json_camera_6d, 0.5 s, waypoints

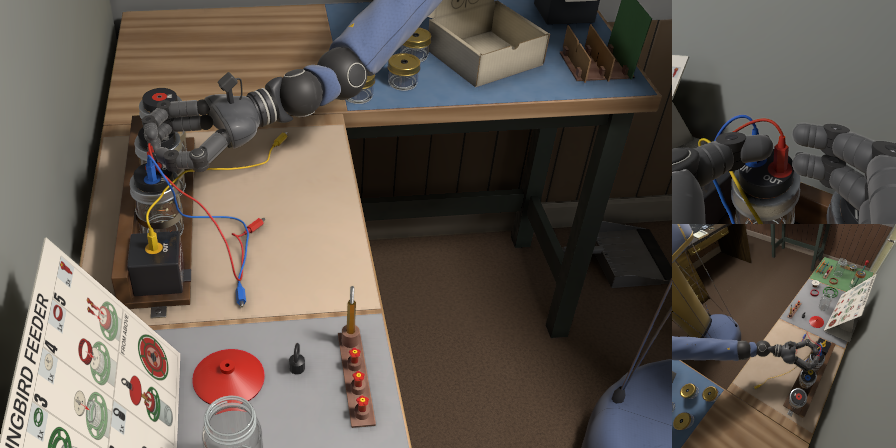R -288 -117 1308, -87 38 -32, -50 -58 64, 18, tips 0 -22 160, 15 17 160, -15 19 160. Camera 953, 1 -75 -66
{"arm": {"position": [-0.288, -0.117, 1.308], "rotation": [-0.060, -0.718, -0.693, -0.498, -0.580, 0.645], "gripper": 0.018, "thumb": [0.000, -0.022, 0.160], "index": [0.015, 0.017, 0.160], "middle": [-0.015, 0.019, 0.160]}}

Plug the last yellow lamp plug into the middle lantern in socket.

{"arm": {"position": [-0.208, -0.169, 1.333], "rotation": [-0.220, -0.505, -0.835, -0.545, -0.646, 0.534], "gripper": 0.024, "thumb": [0.000, -0.024, 0.158], "index": [0.015, 0.022, 0.160], "middle": [-0.015, 0.023, 0.160]}}
